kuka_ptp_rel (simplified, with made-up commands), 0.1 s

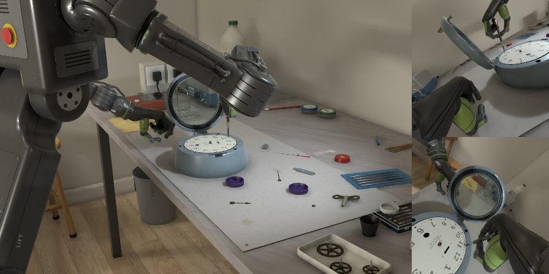R joints 38 46 -49 99 67 -52 -20, 501 -168 124, 10 4 -99, 58 81 9, 0, tips 18 35 106, 19 53 107, 7 45 63, -10 43 56, -22 42 51. L joints 49 40 -96 99 -13 -25 92, 449 45 26, 16 -34 -93, -83 47 -31, 3, tips 17 -34 107, 18 -60 107, 6 -43 74, -10 -40 66, -21 -39 59. Torso joints 471. Base. Camera -638 -989 554, 74 59 -33, 61 -79 -4

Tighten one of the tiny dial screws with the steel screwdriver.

R: PTP_REL {A1 -0.90, A2 -0.36, A3 0.44, A4 1.46, A5 -4.95, A6 -0.92, A7 6.52}
R: GRIP(0.1)
L: PTP_REL {A1 0.02, A2 -0.03, A3 -0.01, A4 -0.05, A5 0.03, A6 0.02, A7 0.00}
L: GRIP(2.9)
